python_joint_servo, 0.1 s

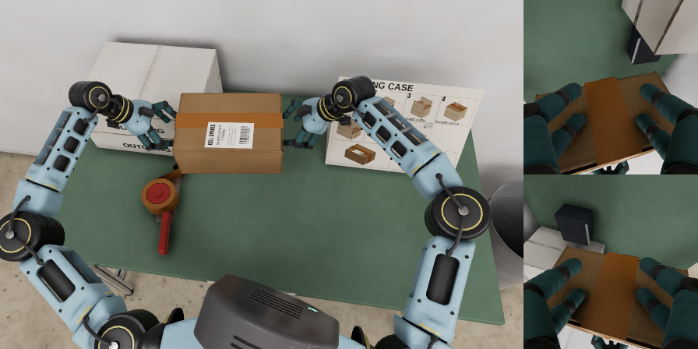R joints 111 23 -103 66 -51 65 28, 605 -22 314, 17 54 -83, -96 -9 -25, 57, tips 19 -37 131, 19 37 131, -19 37 131, -19 -37 131. L joints 105 61 -90 76 -61 80 18, 576 299 314, 26 -50 -82, 96 9 25, 58, tips 19 37 131, 19 -37 131, -19 -37 131, -19 37 131. Torso joints 650. Base. Camera 31 -18 1062, 50 7 -86, 10 -99 -2
right.servo_j([1.942, 0.407, -1.800, 1.148, -0.899, 1.136, 0.482])
right.gripper.move(0.057)
right.move_thumb(0.019, -0.037, 0.131)
right.move_index(0.019, 0.037, 0.131)
right.move_middle(-0.019, 0.037, 0.131)
right.move_ring(-0.019, -0.037, 0.131)
left.servo_j([1.838, 1.062, -1.576, 1.332, -1.070, 1.394, 0.319])
left.gripper.move(0.058)
left.move_thumb(0.019, 0.037, 0.131)
left.move_index(0.019, -0.037, 0.131)
left.move_middle(-0.019, -0.037, 0.131)
left.move_ring(-0.019, 0.037, 0.131)
torso.move(0.650)
base.move(0.000, 0.000, 0.000)

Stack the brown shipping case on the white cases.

right.servo_j([1.944, 0.399, -1.798, 1.158, -0.896, 1.119, 0.501])
right.gripper.move(0.058)
right.move_middle(-0.019, 0.034, 0.131)
right.move_ring(-0.019, -0.039, 0.131)
left.servo_j([1.838, 1.058, -1.573, 1.347, -1.062, 1.384, 0.326])
left.move_thumb(0.019, 0.038, 0.131)
left.move_middle(-0.019, -0.036, 0.131)
left.move_ring(-0.019, 0.036, 0.132)
base.move(0.004, 0.008, -0.001)
